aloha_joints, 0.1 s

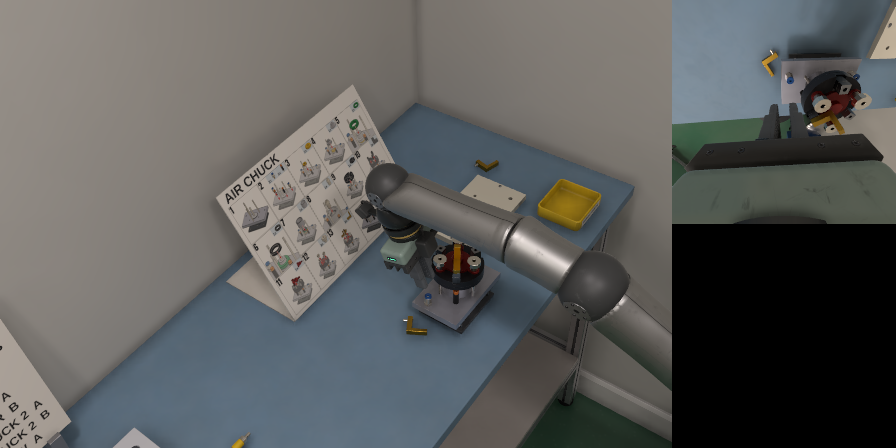R joints -33 48 -21 48 8 98 -7, 610 235 153, -16 -19 -97, 43 -90 10, 15. Torso joints 435. Base. Camera -197 790 1256, 64 -31 -70, -51 -85 -9
[-0.577, 0.846, -0.362, 0.840, 0.141, 1.707, -0.129, 0.14, 0.435, 0.000, 0.000, 0.000]

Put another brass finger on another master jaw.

[-0.565, 0.933, -0.306, 0.751, 0.095, 1.753, -0.339, 0.14, 0.435, 0.000, 0.000, 0.000]
